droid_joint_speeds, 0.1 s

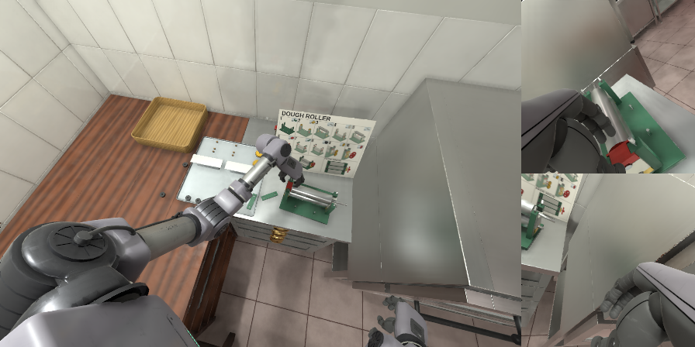R joints -15 6 126 4 -74 4, 390 -290 218, 0 0 -100, 100 0 0, 31, tips 15 24 124, 23 70 125, 5 71 126, -13 70 122, -33 71 109. L joints 25 4 73 39 -84 -67, 552 200 154, -1 -2 -100, -39 92 -1, 35, tips 15 -23 124, 23 -73 126, 5 -73 126, -11 -40 66, -27 -37 59. Torso joints 746. Base. Head 43 63. Camera 206 43 939, 33 31 -89, 68 -73 0

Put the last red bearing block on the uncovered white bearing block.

[0.00, -0.01, 0.00, 0.00, 0.00, 0.00, 0.67, 0.000, 0.000, 0.000, 0.000, 0.000, 0.000, 0.000, 0.000, 0.000, 0.000, 0.000, 0.000, 0.000, 0.000, 0.000, -0.30, 0.43, 0.55, 0.45, -0.31, 0.00, 0.66, 0.000, 0.000, 0.000, 0.000, 0.000, 0.000, 0.000, 0.015, -0.009, 0.000, 0.000, 0.000, 0.000, 0.000, 0.000, 0.000, 0.000, 0.000, 0.00, 0.00, 0.00]
